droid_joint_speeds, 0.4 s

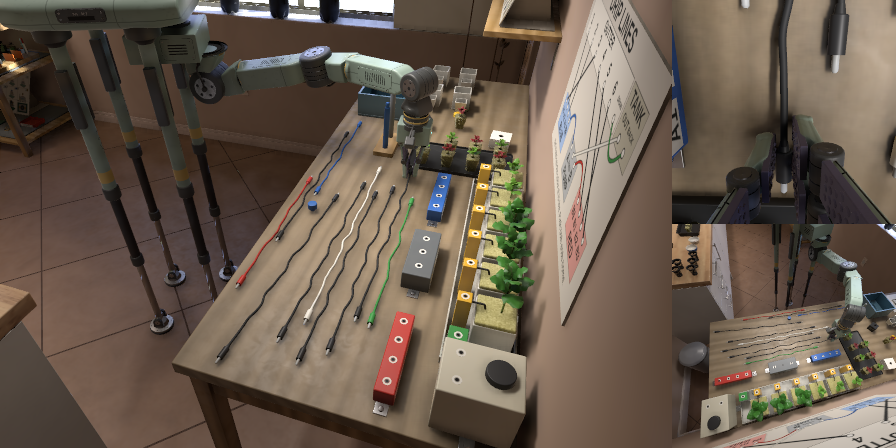R joints 13 103 94 42 81 98 57, 799 -375 34, 1 3 -100, -93 36 0, 11. Torso joints 585. Base. Camera 534 -1446 724, 4 78 -63, 100 -6 -1

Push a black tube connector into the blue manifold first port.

[0.19, 0.09, 0.02, -0.34, -0.04, 0.15, -0.87, 1.00, 0.000, 0.000, 0.000, 0.000]
